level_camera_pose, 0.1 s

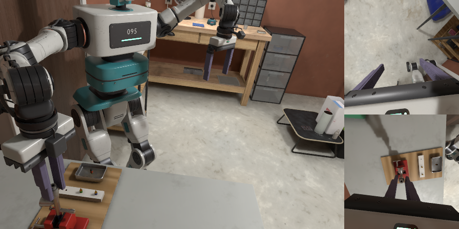R -221 458 379, 0 100 0, 38 -1 93, 25. L 238 401 1025, 0 100 0, -73 0 -69, 128. Camera 629, 5 52 85, 99 -10 0
R445614345500600500538499593025 L560600506500600500427500431128

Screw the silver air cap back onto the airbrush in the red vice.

R445614345500600500494500600025
